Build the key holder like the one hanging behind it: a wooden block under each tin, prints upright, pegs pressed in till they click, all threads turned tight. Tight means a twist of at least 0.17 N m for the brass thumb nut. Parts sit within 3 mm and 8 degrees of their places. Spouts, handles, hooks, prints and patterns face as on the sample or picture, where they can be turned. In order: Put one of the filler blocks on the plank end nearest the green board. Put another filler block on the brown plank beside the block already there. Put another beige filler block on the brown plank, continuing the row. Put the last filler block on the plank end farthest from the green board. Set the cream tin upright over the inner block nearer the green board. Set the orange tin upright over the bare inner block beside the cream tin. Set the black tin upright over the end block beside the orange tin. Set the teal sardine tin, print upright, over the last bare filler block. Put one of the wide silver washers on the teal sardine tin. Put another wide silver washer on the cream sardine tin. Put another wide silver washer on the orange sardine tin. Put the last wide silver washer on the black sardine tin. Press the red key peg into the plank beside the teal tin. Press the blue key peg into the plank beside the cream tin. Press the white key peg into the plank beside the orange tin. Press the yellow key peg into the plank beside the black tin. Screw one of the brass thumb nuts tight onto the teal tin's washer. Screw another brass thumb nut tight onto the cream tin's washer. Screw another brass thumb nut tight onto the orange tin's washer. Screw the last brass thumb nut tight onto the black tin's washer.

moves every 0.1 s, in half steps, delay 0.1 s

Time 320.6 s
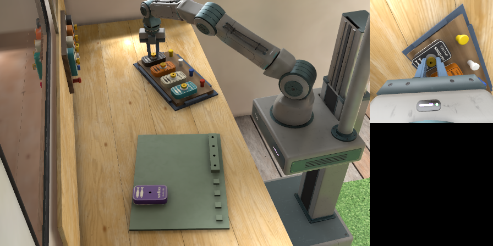C541 R459779680499600500599501483024e521698619

R504502499499624499500
R506502497499624499500e478532485
R506502497499624499500
R506502497499626499500
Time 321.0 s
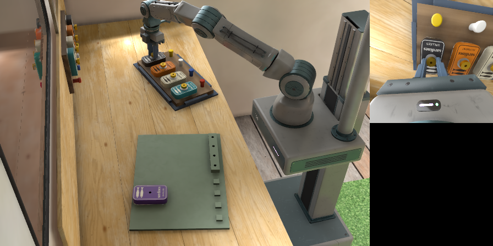C541 R459779681499600500551501414024e519701616

R507502496499626499500
R507502496497626497500
R507502493497624497500e482532492
R507502493499624499500e482530489
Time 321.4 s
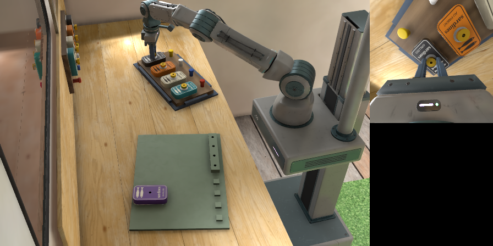C541 R459779681499600501465500406024e517703614

R507502493499626499500e483530491
R507502493497626500500e486530494
R506502492496624498500e489530497
R505502490497624500500e486530494
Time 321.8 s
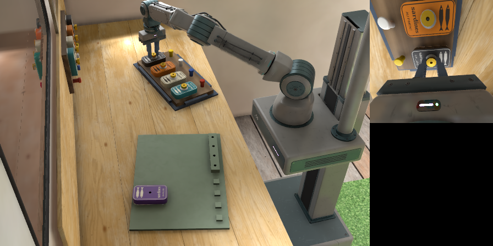C541 R459779681499600501406500467024e515706612

R505502490497624500500
R505502490497626500500
R503502489497626500500
R502502490497624500500
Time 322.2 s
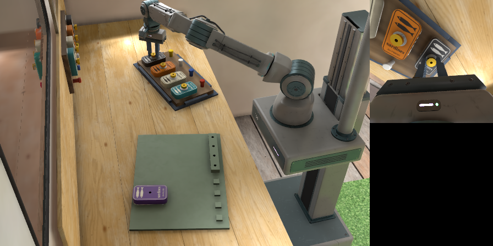C541 R459779681499600501415499552024e513708610

R502502490497624500500e489530497
R502502490497622500500e489530497
R500502492497606500500e492528500
R500502492497582500500
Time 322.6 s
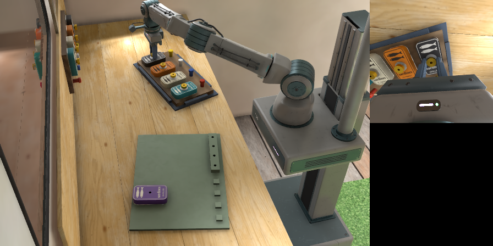C541 R460779681500600501481499598024e512711608

R500502494497546500500
R500502494497518500511
hold
hold
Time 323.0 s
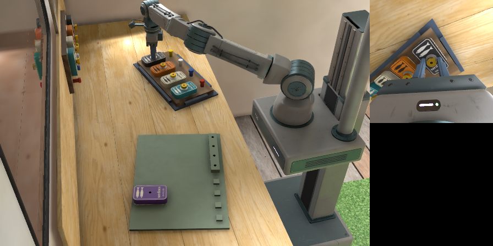C541 R459779680500600500502500600035e511712608

hold
R506500500500494500500
R506500500500466500500
R504500502500432500500
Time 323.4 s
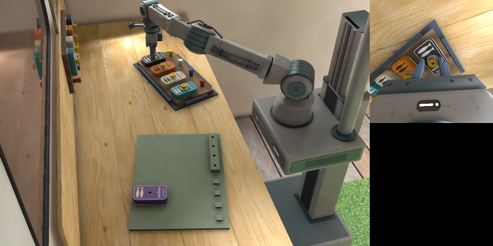C541 R459779680500600500493500600035e512712608

R504500502500402503500
R503500500500384503500e501504507
R504500499501376501500
R503502497500374500500
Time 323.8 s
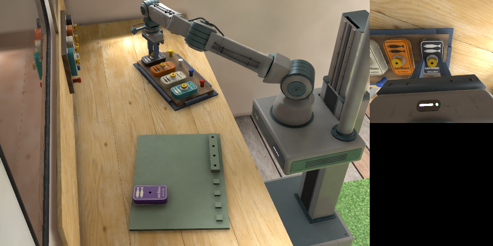C541 R459779680500600500426500567035e513709609

R503502497500376500500
R503500500501376501500
R501500499501374501500e502504509
R503500500500374500500
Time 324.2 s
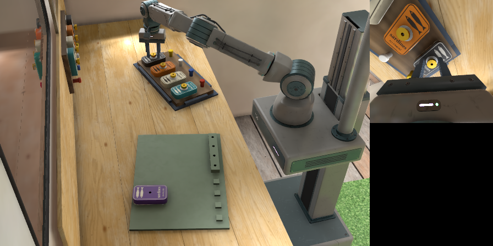C541 R459779680500600500401500486035e514706611

R504502502500376500500
R503500500499376501500
R504500499499374501500e504506513
R503500500501374501500
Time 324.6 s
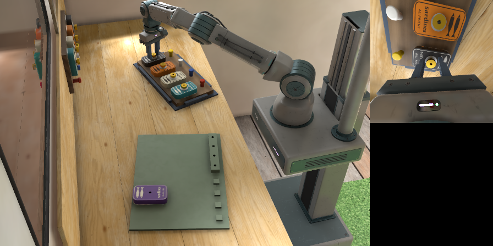C541 R459779680500600500448500415035e516704613

R504502499501376501500
R504500499501376501500
R503500500500376500500
R503502500500374500500e502510514
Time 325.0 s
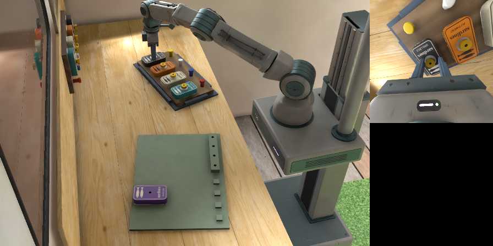C541 R459779680500600500532500405035e518701615

R503500500500374500500
R504500499500376503500
R503500500500376503500
R504502499500378500500e501512513
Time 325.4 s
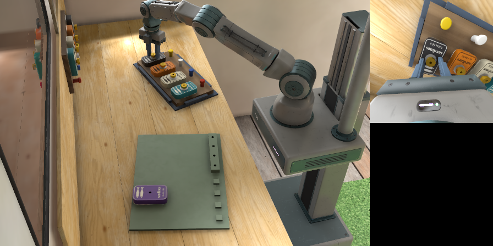C541 R459779680499600500594500465035e521699618

R503500500500394500500
R503500500500418500500
R504500502501452501500
R504502499
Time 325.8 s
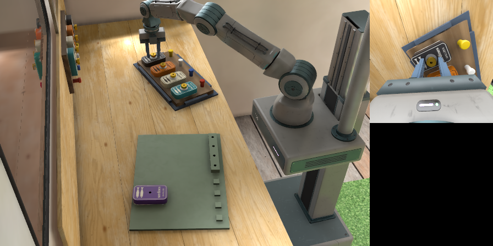C541 R459779681500600500597500523035e522698620

hold
hold
R503502500500500500496
hold
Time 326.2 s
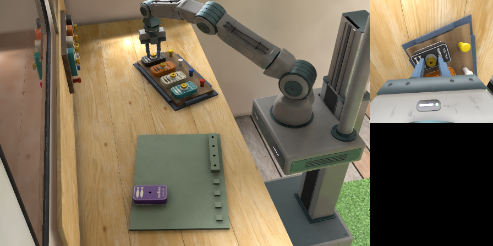C541 R459779680500600500597500524031e522698620

R504500499500500500496
R504500499
R503500500500500500496
R503502500
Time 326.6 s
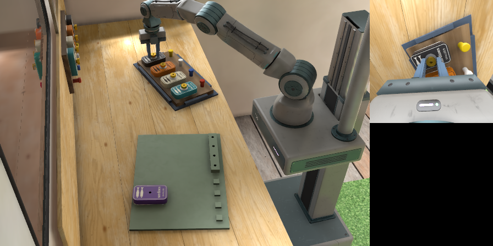C541 R459779680500600500597500525023e522698620

R503502500500500500496
hold
R503502500500506500496
R503502500500534500500
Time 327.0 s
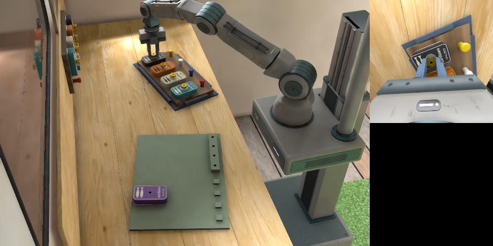C541 R459779680500600500597500523022e522698620

R503502500500568500500
R503502500500598500500
R504502499500616500500e479528486
R504502499500624500500
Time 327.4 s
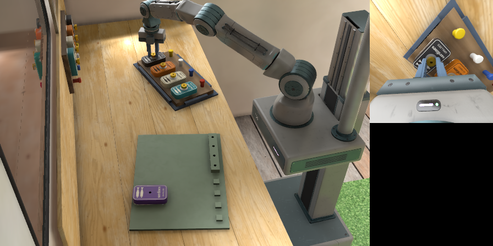C541 R459779680500600500593500463022e520699618

R504502499500626500500
R506502497499624499500
R506502497499624499500e481532488
R507502496499626499500
